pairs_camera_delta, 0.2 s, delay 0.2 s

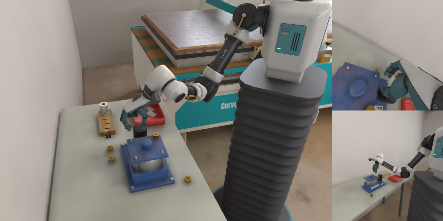R -116 61 994, 1 84 54, -100 0 1, 32, tips 15 23 124, 24 70 126, 6 71 125, -9 40 66, -21 39 59. Base. Camera 754, -1 -85 -53

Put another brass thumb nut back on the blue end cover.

position x=-82 y=+55 z=+35 rotation rx=-0.7 ry=-26.2 rz=-16.2 grip=+1 thumb thumb_x=+0 thumb_y=+0 thumb_z=+0 index index_x=+0 index_y=+0 index_z=+0 middle middle_x=+0 middle_y=+0 middle_z=+0 ring ring_x=+0 ring_y=+0 ring_z=+0 little little_x=+0 little_y=+0 little_z=+0 | base forward=+0 left=+0 turn_left=+0.0
